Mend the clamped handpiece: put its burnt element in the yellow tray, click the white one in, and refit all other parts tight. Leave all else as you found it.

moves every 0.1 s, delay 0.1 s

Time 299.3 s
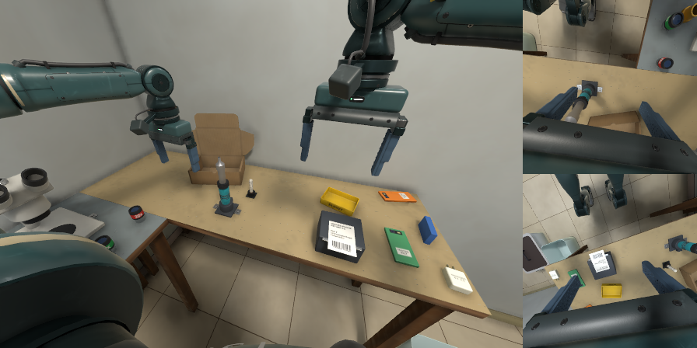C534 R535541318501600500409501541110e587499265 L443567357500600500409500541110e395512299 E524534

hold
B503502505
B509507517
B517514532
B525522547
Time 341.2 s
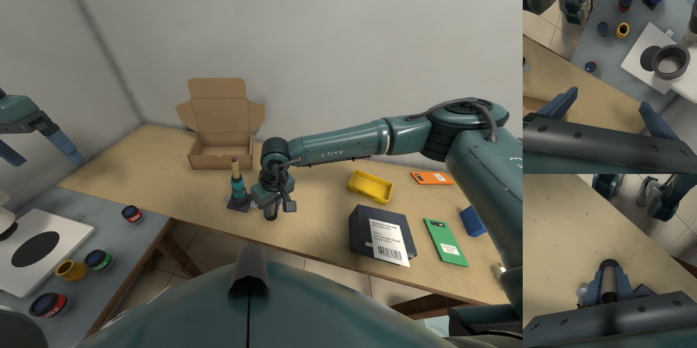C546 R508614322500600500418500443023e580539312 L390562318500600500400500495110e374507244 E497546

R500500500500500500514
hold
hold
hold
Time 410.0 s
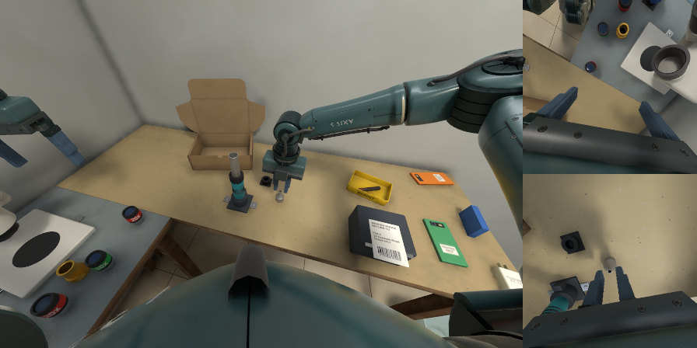C546 R516607338500600501595500470022e580524311 L390563318500600500400500495110e374507244 E497546

R499511500
R500508500
R501504500
hold
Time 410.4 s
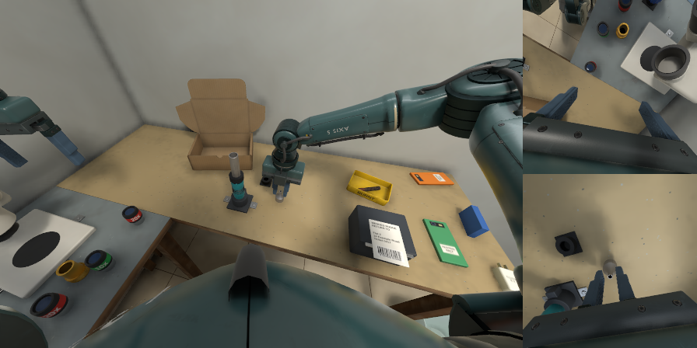C546 R516612338500600501595500470022e579526311 L390563318500600500400500495110e374507244 E497546

hold
R500500500500500500478
hold
R499501500
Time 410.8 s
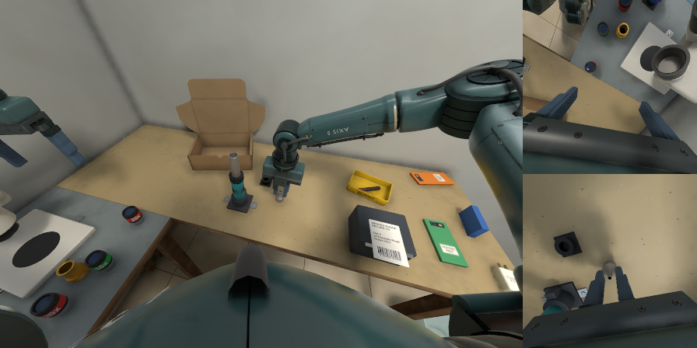C546 R516612338500600501595500470016e579526311 L390563318500600500400500495110e374507244 E497546

hold
hold
hold
R500492500
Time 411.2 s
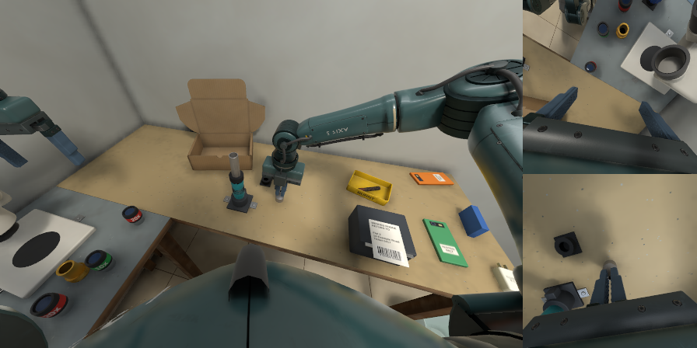C546 R516612338500600501595500470006e579526312 L390563318500600500400500495110e374507244 E497546

R500481500
R500466500
R500455500
R500449501
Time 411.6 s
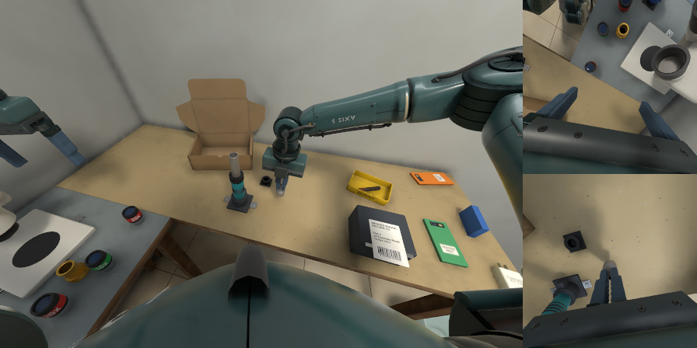C546 R516601338500600501595501470006e581522310 L390563318500600500400500495110e374507244 E497546

R500448501
R500448501e502475490
R498449500e498475491
R490451499
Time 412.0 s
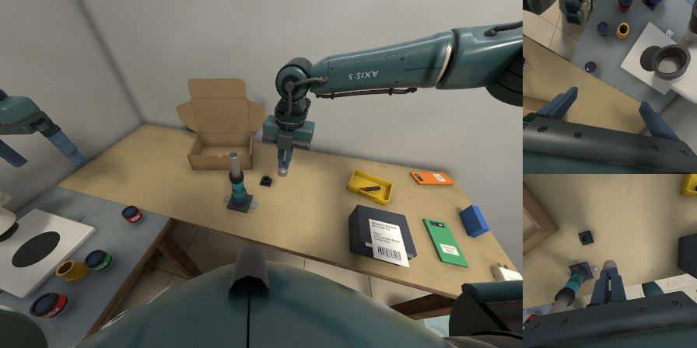C546 R516578338500600501595501470006e583512306 L390563318500600500400500495110e374507244 E497546

R481454499
R470462498
R461469496
R454477495
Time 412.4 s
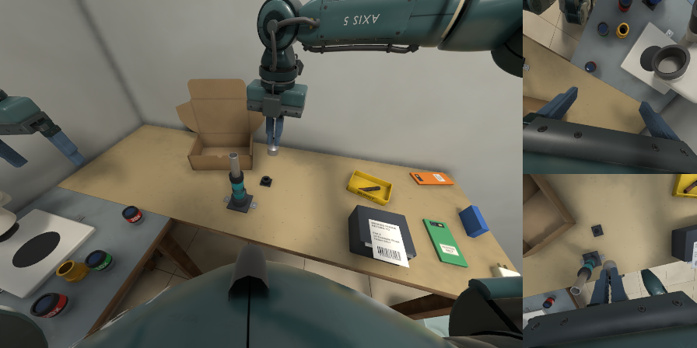C546 R506560337500600500595500470006e576503305 L390563318500600500400500495110e374507244 E497546

R453483495
R458490496
R467496497
R481506498
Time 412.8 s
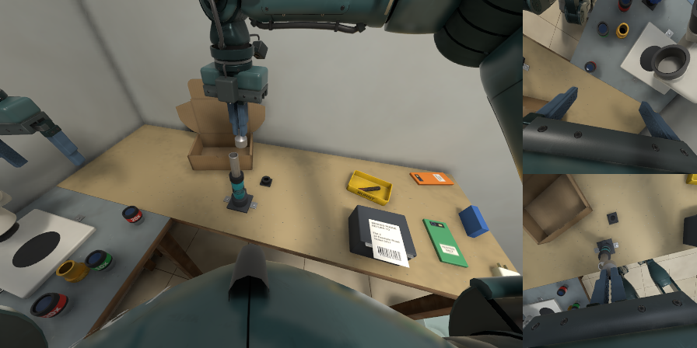C546 R487554334500600500595500470006e558501305 L390563318500600500400500495110e374507244 E497546

R492513499
R499510500
R500504500
hold
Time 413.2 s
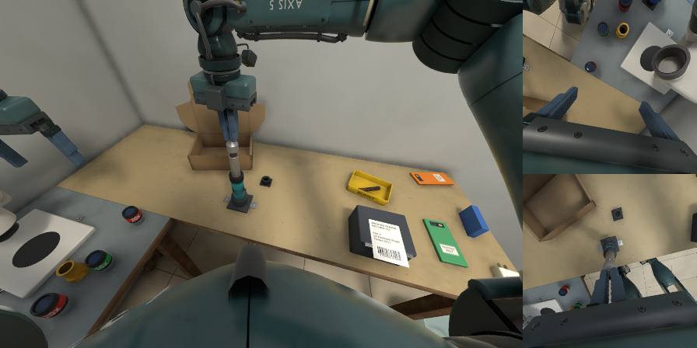C546 R484557334500600501595500470006e554502306 L390563318500600500400500495110e374507244 E497546

R500500500500499500500
hold
hold
hold
R500505500
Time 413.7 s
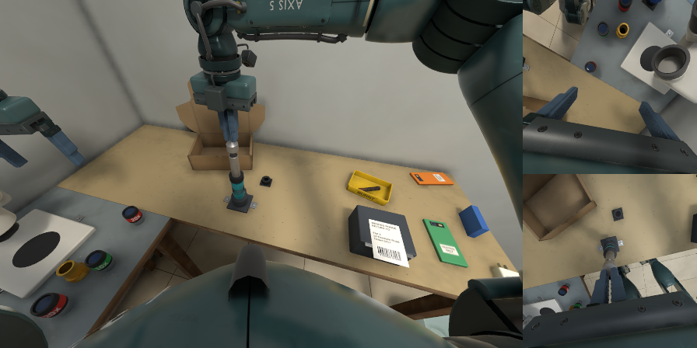C546 R484557334500600501596500471006e554502306 L390563318500600500400500495110e374507244 E497546

R500509500
R500510499
R500508499
R500507500
